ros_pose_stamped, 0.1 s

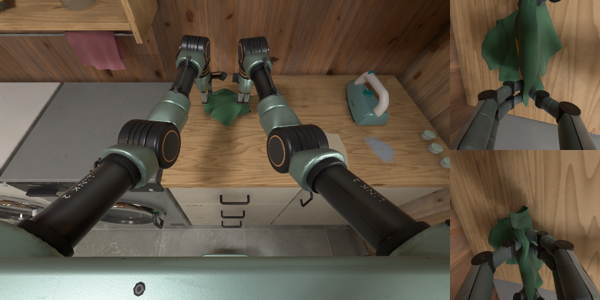R 718 -68 993, 26 5 -97, -97 6 -25, 2, tips 0 -11 145, 12 8 146, -12 8 146. L 724 70 994, 26 -5 -97, -97 3 -26, 3, tips 0 13 145, 12 -7 147, -12 -6 146. Base. Head 0 57. Camera 126 0 1530, 54 0 -84, 0 -100 0
right_pose: {position: {x: 0.7176, y: -0.0676, z: 0.9934}, orientation: {x: -0.683, y: 0.718, z: -0.073, w: 0.110}}
right_gripper: {position: 0.0023}
right_thumb: {thumb_x: 0.0000, thumb_y: -0.0113, thumb_z: 0.1447}
right_index: {index_x: 0.0115, index_y: 0.0079, index_z: 0.1460}
right_middle: {middle_x: -0.0115, middle_y: 0.0082, middle_z: 0.1459}
left_pose: {position: {x: 0.7236, y: 0.0704, z: 0.9944}, orientation: {x: -0.688, y: 0.714, z: -0.106, w: 0.076}}
left_gripper: {position: 0.0025}
left_thumb: {thumb_x: 0.0000, thumb_y: 0.0132, thumb_z: 0.1445}
left_index: {index_x: 0.0115, index_y: -0.0067, index_z: 0.1466}
left_middle: {middle_x: -0.0115, middle_y: -0.0062, middle_z: 0.1461}
base: {forward: 0.0000, left: 0.0000, turn_left: 0.000}
head: {pan: -0.002, tilt: 0.994}

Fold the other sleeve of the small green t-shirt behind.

right_pose: {position: {x: 0.7320, y: -0.0677, z: 1.0079}, orientation: {x: -0.679, y: 0.717, z: -0.086, w: 0.131}}
right_gripper: {position: 0.0000}
right_thumb: {thumb_x: 0.0000, thumb_y: 0.0206, thumb_z: 0.1243}
right_index: {index_x: 0.0115, index_y: -0.0175, index_z: 0.1323}
right_middle: {middle_x: -0.0115, middle_y: -0.0164, middle_z: 0.1323}
left_pose: {position: {x: 0.7379, y: 0.0700, z: 1.0083}, orientation: {x: -0.686, y: 0.711, z: -0.128, w: 0.091}}
left_gripper: {position: 0.0000}
left_thumb: {thumb_x: 0.0000, thumb_y: -0.0190, thumb_z: 0.1247}
left_index: {index_x: 0.0115, index_y: 0.0196, index_z: 0.1313}
left_middle: {middle_x: -0.0115, middle_y: 0.0193, middle_z: 0.1313}
base: {forward: -0.0001, left: -0.0001, turn_left: 0.000}
head: {pan: -0.002, tilt: 0.992}
